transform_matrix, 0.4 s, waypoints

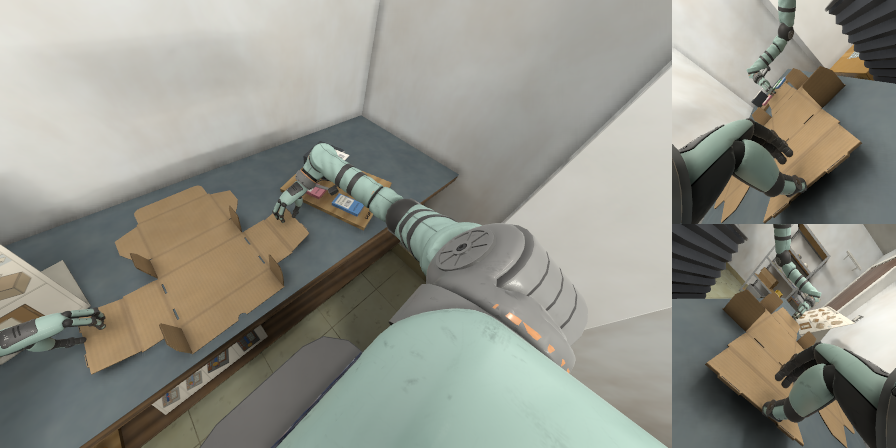R 507 -258 54, 2 25 -97, 6 97 25, 28, tips 11 16 105, 18 56 105, 3 56 105. L 501 232 54, 3 -25 -97, -8 96 -25, 28, tips 12 -15 106, 18 -56 105, 4 -56 105. Base. Camera 101 -53 591, 43 -45 -79, -66 -75 7
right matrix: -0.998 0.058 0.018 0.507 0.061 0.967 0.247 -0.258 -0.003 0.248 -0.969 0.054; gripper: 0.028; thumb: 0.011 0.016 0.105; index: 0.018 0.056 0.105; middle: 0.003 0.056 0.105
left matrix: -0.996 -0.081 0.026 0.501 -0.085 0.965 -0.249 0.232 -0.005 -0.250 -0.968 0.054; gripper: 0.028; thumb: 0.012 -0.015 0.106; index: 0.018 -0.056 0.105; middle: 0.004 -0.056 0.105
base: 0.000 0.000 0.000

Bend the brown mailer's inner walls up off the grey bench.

right matrix: -0.998 0.056 0.014 0.506 0.057 0.951 0.304 -0.228 0.003 0.305 -0.952 0.082; gripper: 0.012; thumb: 0.014 0.032 0.102; index: 0.018 0.056 0.106
left matrix: -0.996 -0.081 0.027 0.501 -0.085 0.949 -0.304 0.202 -0.001 -0.305 -0.952 0.082; gripper: 0.011; thumb: 0.014 -0.033 0.102; index: 0.018 -0.056 0.106
